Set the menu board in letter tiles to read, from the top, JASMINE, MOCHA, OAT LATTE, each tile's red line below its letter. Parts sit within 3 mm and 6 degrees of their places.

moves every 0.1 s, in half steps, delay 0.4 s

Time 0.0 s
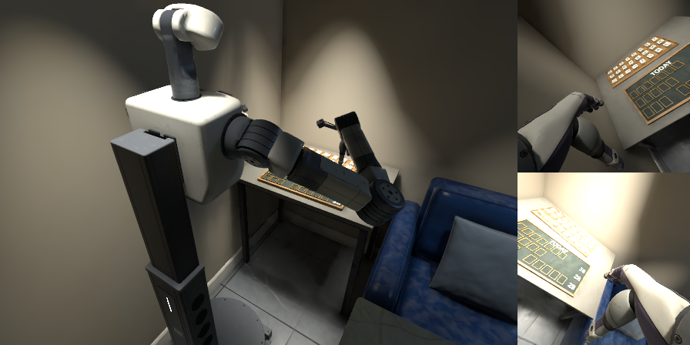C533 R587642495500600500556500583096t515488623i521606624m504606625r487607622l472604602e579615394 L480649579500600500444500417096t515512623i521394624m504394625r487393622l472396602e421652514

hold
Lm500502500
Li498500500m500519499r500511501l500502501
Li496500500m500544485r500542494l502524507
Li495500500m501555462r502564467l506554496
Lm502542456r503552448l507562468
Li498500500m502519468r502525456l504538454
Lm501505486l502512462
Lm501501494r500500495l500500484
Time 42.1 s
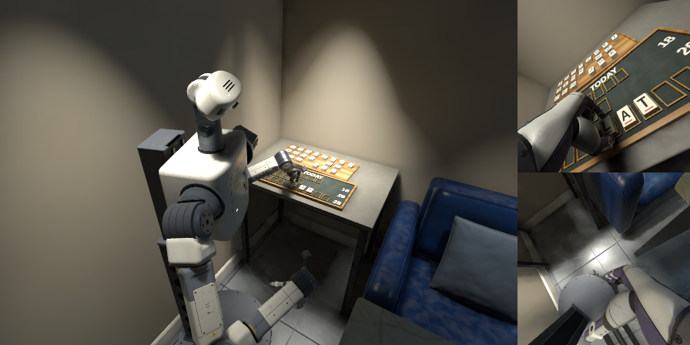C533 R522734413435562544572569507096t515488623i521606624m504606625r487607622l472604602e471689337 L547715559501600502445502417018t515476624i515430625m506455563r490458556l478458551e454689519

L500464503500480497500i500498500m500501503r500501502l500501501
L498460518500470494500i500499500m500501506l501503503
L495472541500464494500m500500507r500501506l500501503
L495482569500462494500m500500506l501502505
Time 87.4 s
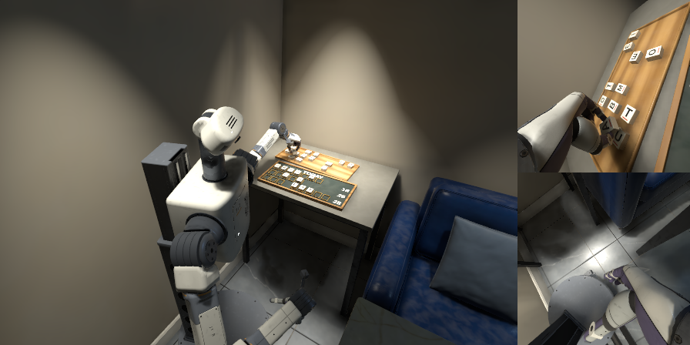C533 R522758413435562544572569507096t515488623i521606624m504606625r487607622l472604602e471713337 L551707631503597524405511471011t515472624i515434625m506456564r490459557l478459552e479692556

L443504402497538500500
L443506402496538501500
L443506402496538501500
L443506404497538500500
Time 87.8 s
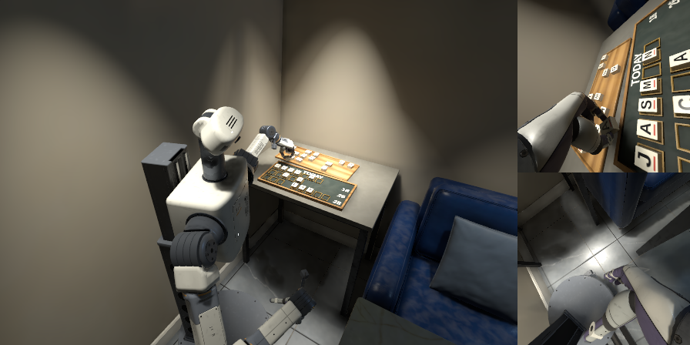C533 R522758413435562544572569507096t515488623i521606624m504606625r487607622l472604602e471713337 L540707612509597523401510496012t515472624i515434625m506455563r490458556l478458551e466699547

L446508407497538500500
L452510416497538500500
L463516433497538500500
L471522450497538500500
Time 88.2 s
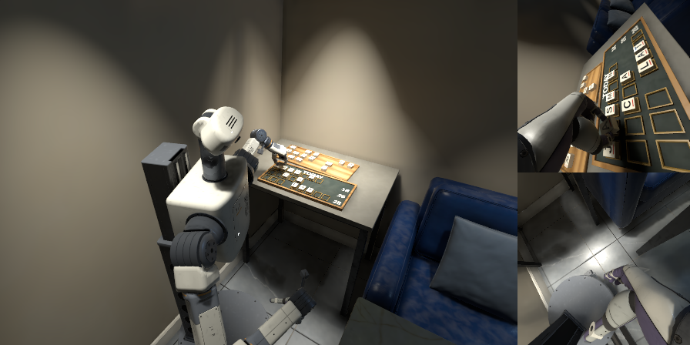C533 R522758413435562544572569507096t515488623i521606624m504606625r487607622l472604602e471713337 L528707592514597519403510522012t515472624i515434625m506455563r490457556l478458551e455703538

L486526472496532501500
L496526490496524501500
L501518499
hold
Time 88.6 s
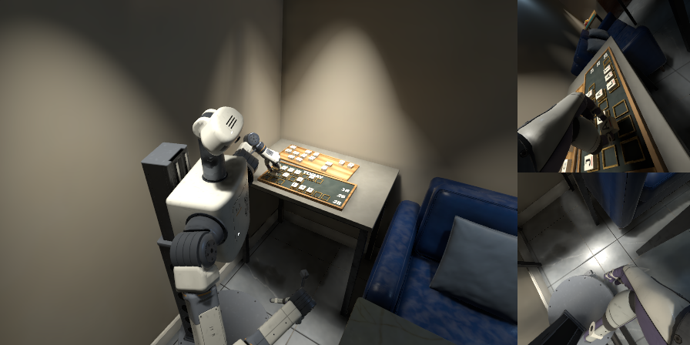C533 R522758413435562544572569508096t515488623i521606624m504606625r487607622l472604602e471713337 L521709579518597516410510543012t515472624i515434625m506455563r490457556l478458551e448704532

L500502500500502500500
L500500500
L500500500500500500500
hold
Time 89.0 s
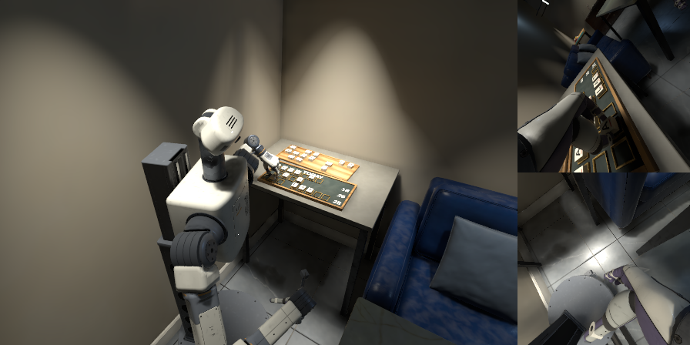C533 R522758413435562544572569507096t515488623i521606624m504606625r487607622l472604602e471713337 L520713577520597511417510555012t515472624i515434625m506455563r490457556l478458551e447703531

hold
L500506500
L500514503501498499500t500490498i501510498
L500516503t500496499i500503499
L500510500t500501500i500499500
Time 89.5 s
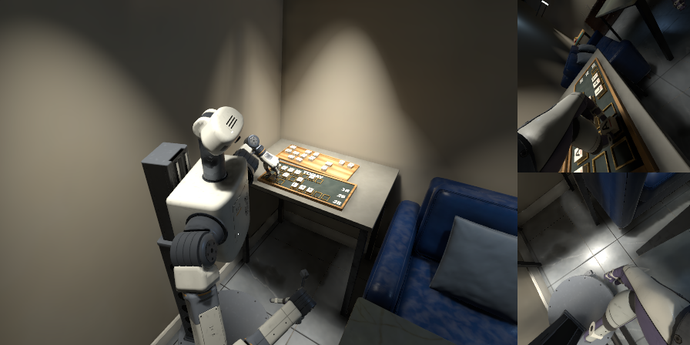C533 R522758413435562544572569507096t515488623i521606624m504606625r487607622l472604602e471713337 L520713577520597511417510556012t515472624i515434625m506455563r490457556l478458551e447703531

L500506500t500504500i500497500
L501502501499498501500t500504500i500496500
L501482501499490501500
L504464501496478501500t500503500i500499500
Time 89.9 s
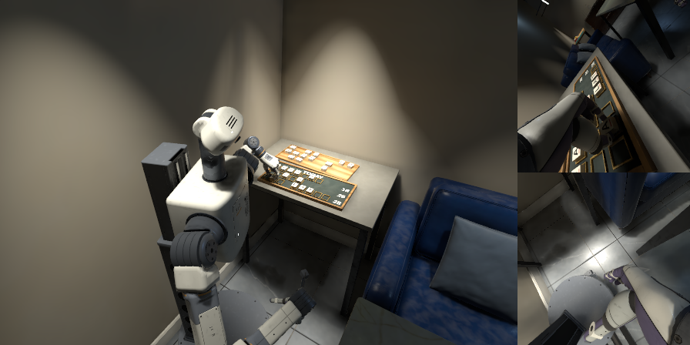C533 R522758413435562544572569507096t515488623i521606624m504606625r487607622l472604602e471713337 L520715577520597512417510555013t515472624i515433625m506455563r490457556l478458551e447704530

L520460509496470501500m500501504r500502502l500501501
L541470516493464501500t500502500i500499500m500501506r500502506l500500503
L569482528493462501500m500500506r500500505l500501503
L589488537493460501500m500500506r500500504l501502506
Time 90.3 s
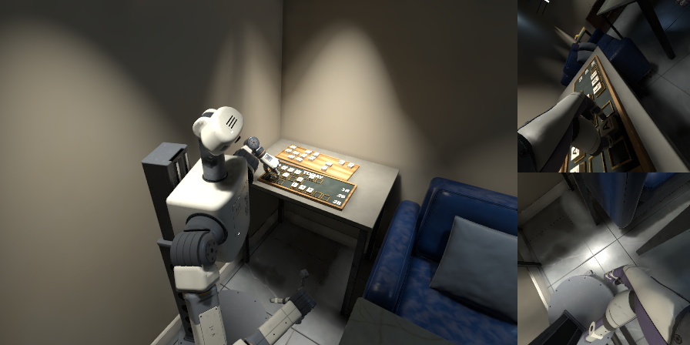C533 R522759413435562544572569507096t515488623i521606624m504606625r487607622l472604602e471713337 L520714577519597512415510551019t515476624i515429625m506455563r490457556l478458551e447704530

L601492544496462501500m500501505r500500502e570500543
L608494548496462501500m500501504r500500502l500500503
L612494550496460501500m500500502r500500502l500500502
L614496548496460501500m500500501r500500502
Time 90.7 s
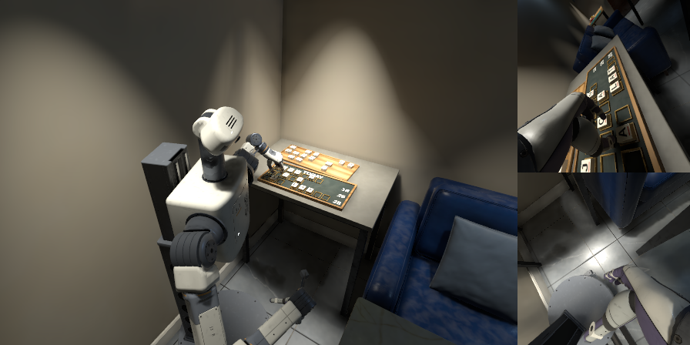C533 R522758413435562544572569507096t515488623i521606624m504606625r487607622l472604602e471713337 L529708581515598512405511528021t515478624i515428625m506456569r490459561l478459554e454704536

L612498547494462500500m500500501r500500502
L612500550494462500500
L614502551496460501500r500501501
L615506550494460503500r500501501
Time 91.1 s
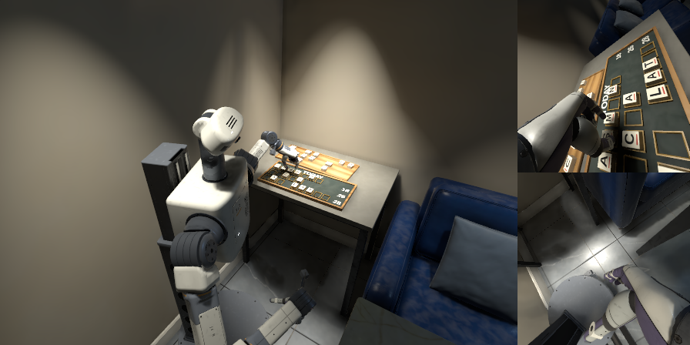C533 R522758413435562544572569507096t515488623i521606624m504606625r487607622l472604602e471714337 L551707591510599511401510500021t515478624i515428625m506456573r490459564l478461559e470702545

L614506548494460503500
L614508548494460500500
L607510547496460501500
L597514542496462501500
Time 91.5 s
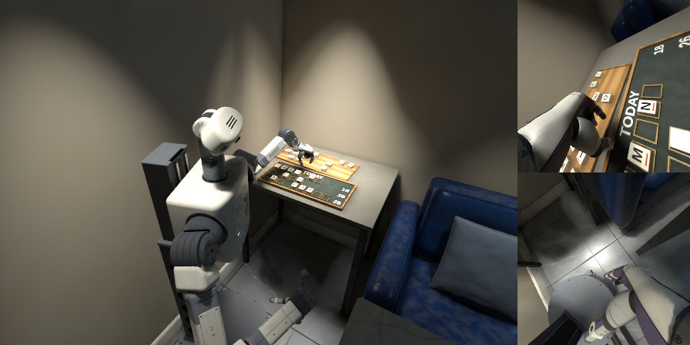C533 R522758413435562544572569507096t515488623i521606624m504606625r487607622l472604602e471714337 L573707601506599509404509474021t515478624i515428625m506457574r490459565l478461559e488696553

L577516537496462501500
L556522526496462501500
L531524515496468501500
L511526506497476500500
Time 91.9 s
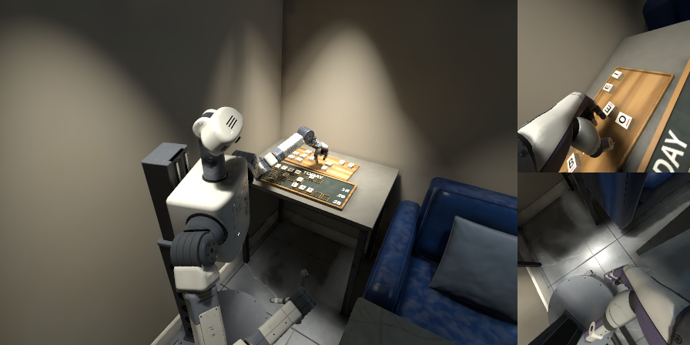C533 R522758413435562544572569507096t515488623i521606624m504606625r487607622l472604602e471714337 L595709610503600505415505448021t515478624i515428625m506457574r490460566l478461559e507685557

L501518501499486499500
L500508500500494500500
hold
hold
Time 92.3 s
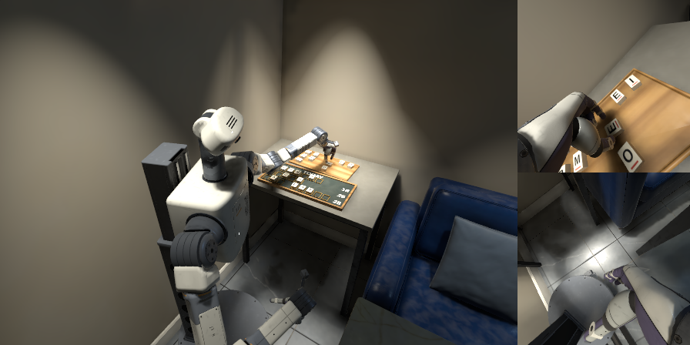C533 R522759413435562544572569507096t515488623i521606624m504606625r487607622l472604602e471714337 L605713615501600502429502429021t515478624i515428625m506457574r490460566l478461559e517681556

hold
L499514499
L499524499t500495500i500505500
L499524499t500499500i500502500
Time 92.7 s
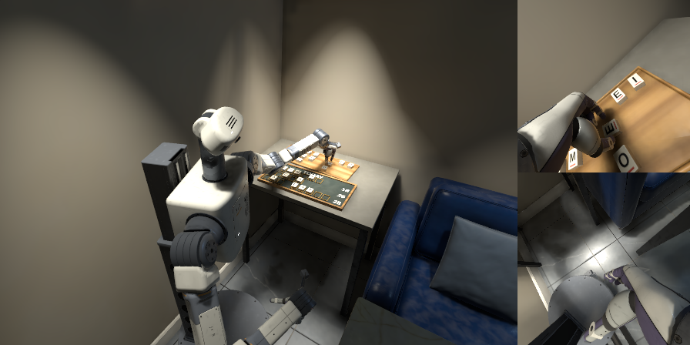C533 R522758413435562544572569507096t515488623i521606624m504606625r487607622l472604602e471714337 L605714615501600502433502426021t515478624i515428625m506457574r490460566l478461559e517682556

L500512500501500499500t501494499i501506499m500500499r500500499l501500499
Lt500497500i500504500m500500501r500500501l501500500
hold
L500500500t500501500i500499500m500500501r500500501l500500501
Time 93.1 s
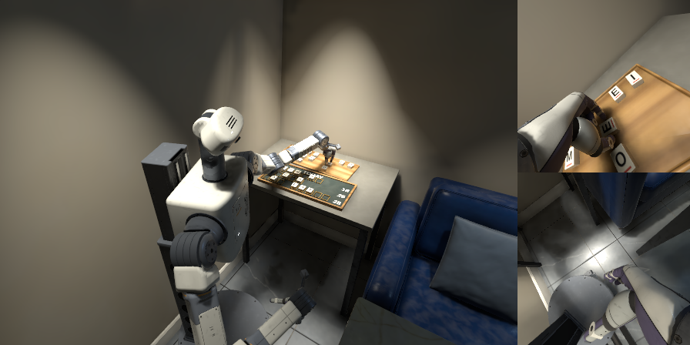C533 R522759413435562544572569507096t515488623i521606624m504606625r487607622l472604602e471714337 L605718615501600502433502426017t515475624i515431625m506457574r490460566l478461559e517683555

L500498500500502500500t500496499i500505499m500500498r500500498l500500499
L500478500500512500500t501490498i502510497m500500497r500500497l500500497
L500456497500522500500t501488497i502512497m500500497r500500497
L495452483500532500500t501487497i502512497m500500497r500500497l501500497
L489466460499536499500t501487497i501512497m500500497r500500497
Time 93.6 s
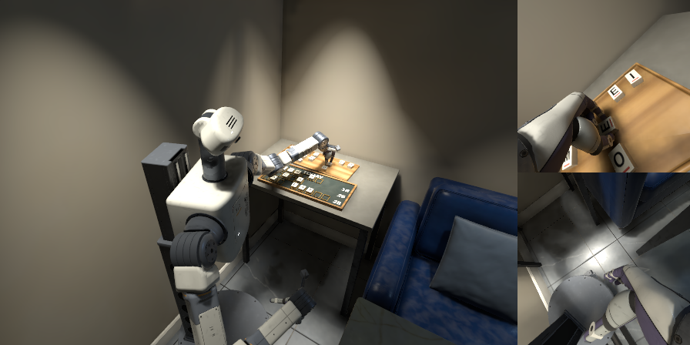C533 R522759413435562544572569507096t515488623i521606624m504606625r487607622l472604602e471714337 L605718615502600502432503426014t515474624i515432625m506457575r490460566l479461559e517684555

L481482437499538501500m500500497r500500497l501499498
L479488420499540501500m500500497r500500497l500500498
L475490405500540500500
L473492398499540499500m500500497r500499497l500500498
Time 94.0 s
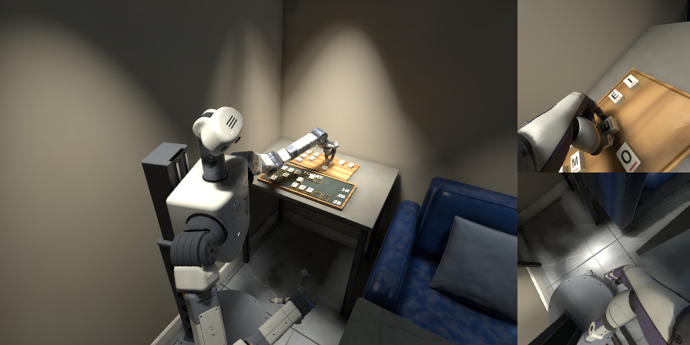C533 R522758413435562544572569507096t515488623i521606624m504606625r487607622l472604602e471714337 L604711613502600502421503439012t515472624i516434625m507457571r490460562l479461556e513682557

L472494394497540500500
L472496394499540501500m500500497l500499498
L472496394499540501500
L472498394499540501500m500499498r499499499l500499499
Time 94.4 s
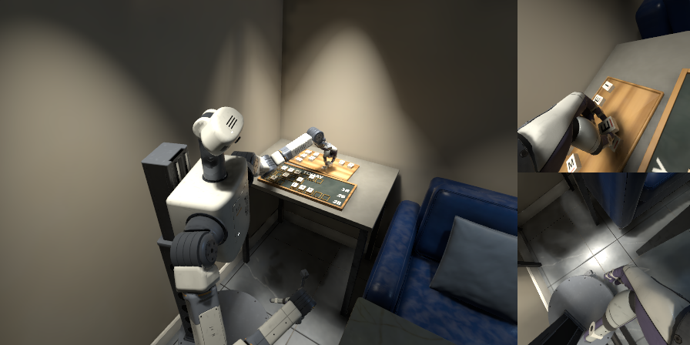C533 R522758413435562544572569507096t515488623i521606624m504606625r487607622l472604602e471714337 L600708596503600502408503462011t515472624i516434625m507457567r490460559l479461554e505690555

L472500394499540501500
L472502394499540501500
L472504394497540500500m500499499r500499499l500499499
L473504395497540500500
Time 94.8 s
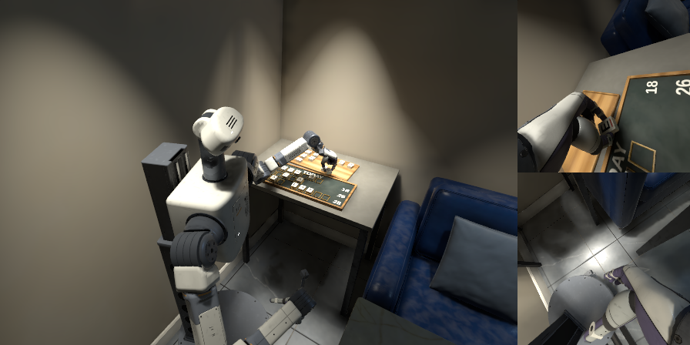C533 R522758413435562544572569507096t515488623i521606624m504606625r487607622l472604602e471714337 L594707575503600501401503489012t515472624i516434625m507457564r490459557l479460552e498695552

L473508398499540501500
L477508408499540501500
L481514426499540501500
L487520446499538501500
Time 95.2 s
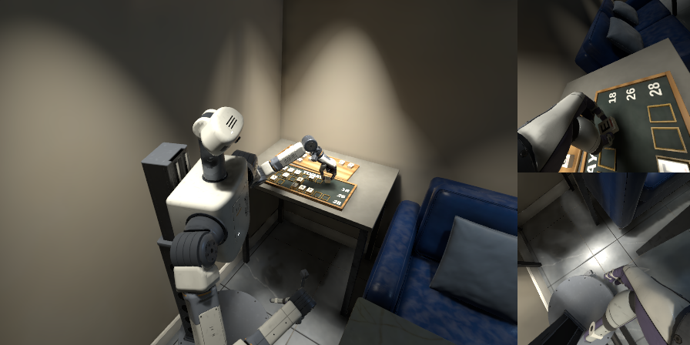C533 R522758413435562544572569507096t515488623i521606624m504606625r487607622l472604602e471714337 L589707553503600500401503517012t515472624i516434625m507455563r490458556l478459551e493699550

L492524472499532501500
L497524489497524500500
L500516500499514499500
hold
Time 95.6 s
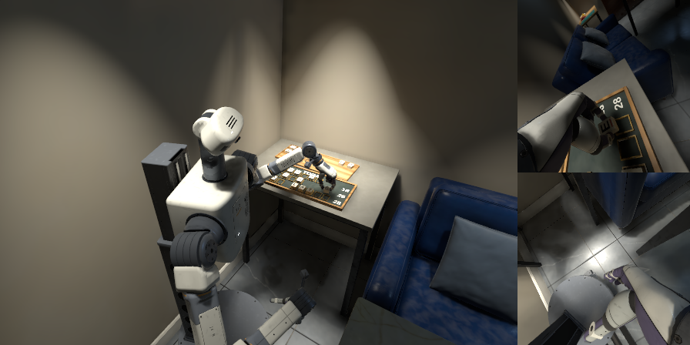C533 R522758413435562544572569507096t515488623i521606624m504606625r487607622l472604602e471714337 L585709537502600500408502540012t515472624i516434625m507455563r490458556l478458550e491700549

hold
hold
hold
L501508501499498501500
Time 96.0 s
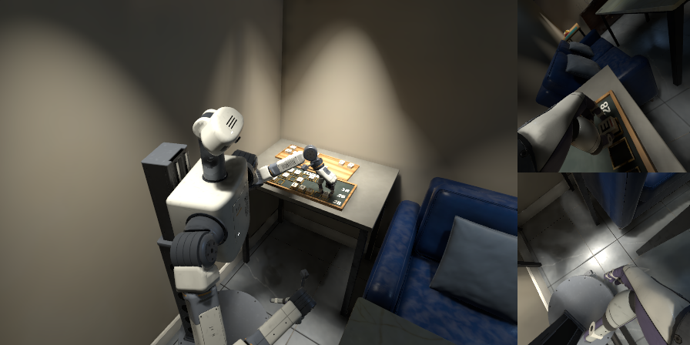C533 R522758413435562544572569507096t515488623i521606624m504606625r487607622l472604602e471714337 L584713534502600499417503556012t515472624i516434625m507455563r490458556l478458550e491701548

L501514501500498503500t501491498i501509498r500499500
L500516500t500497499i500503499
L500510500t500501500i500499500r500501500
Lt500503500i500497500r500501500
L500498500500498500500t500504500i500496500
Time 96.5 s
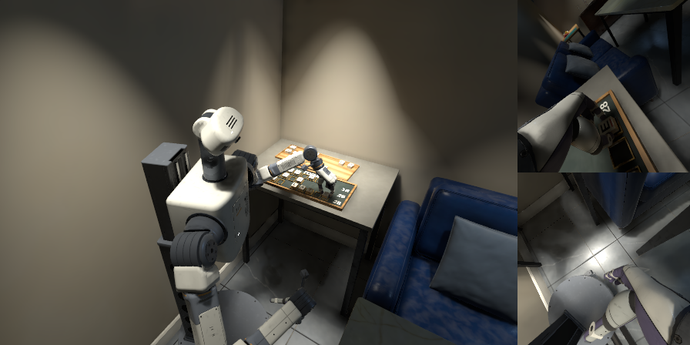C533 R522758413435562544572569507096t515488623i521606624m504606625r487607622l472604602e471714337 L584714534502600498417503555012t515472624i516434625m507455563r490458556l478458550e491701548

L500480500500490497500t500503500
L503464503500478497500t500506500i500495500m500501503r500501502l500501502
L511462517501470496500t500506500i500495500m500502507r500501503l501502505
L524470536500464494500m500502507r500501507l500501504
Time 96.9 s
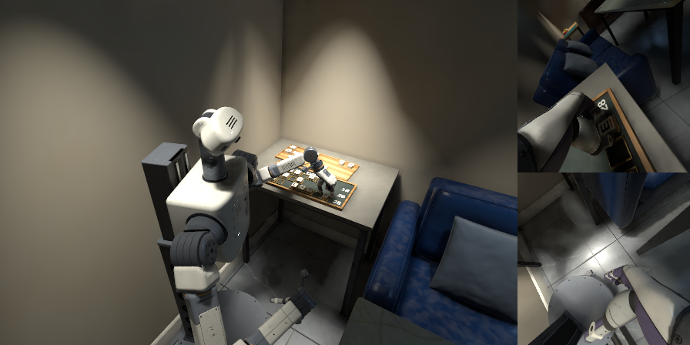C533 R522758413435562544572569507096t515488623i521606624m504606625r487607622l472604602e471714337 L584716534501600499417502555015t515474624i515432625m507455563r490458556l478458550e491701548

L540482559500462494500m500501507r500501506l501501506
L553488574500462494500i500499500m500500505
L562492587501462496500r500500503l501501504
L567494592501462496500m500499502l500500502
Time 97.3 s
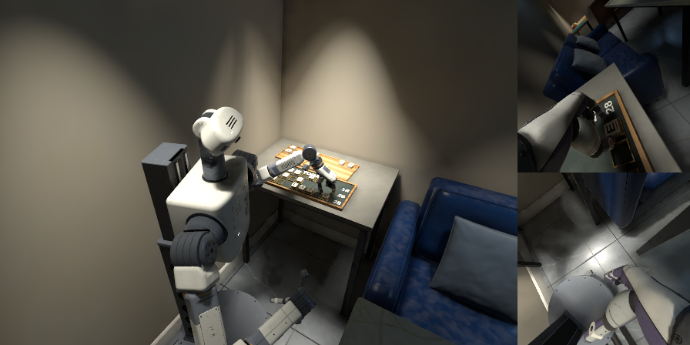C533 R522758413435562544572569507096t515488623i521606624m504606625r487607622l472604602e471714337 L585710536504600499409503542024t515480624i515426625m507457567r490459559l478460553e491701548

L569496597501462496500r500500502l500500501
L569498597503462494500
L569500597502462493500
L569500597502462493500
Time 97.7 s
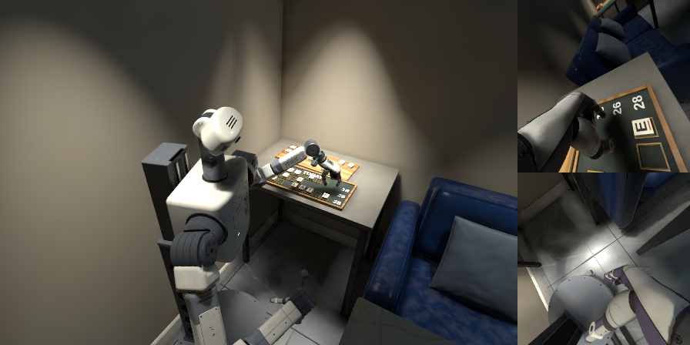C533 R522758413435562544572569507096t515488623i521606624m504606625r487607622l472604602e471714337 L596708551507600501402507516026t515482624i515424625m507457573r490460565l479461559e499698550

L568502596503462494500
L569504597503460494500
L569506597503462494500
L569508597502462493500
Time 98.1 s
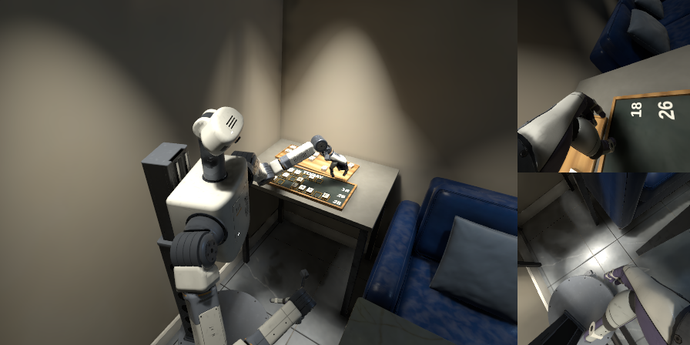C533 R522758413435562544572569507096t515488623i521606624m504606625r487607622l472604602e471714337 L610707571510599503401510490027t515482624i515424625m507456574r490460566l479461559e509692551

L565510590503462494500
L561514583503460494500
L550518566503460494500
L536522549503462494500
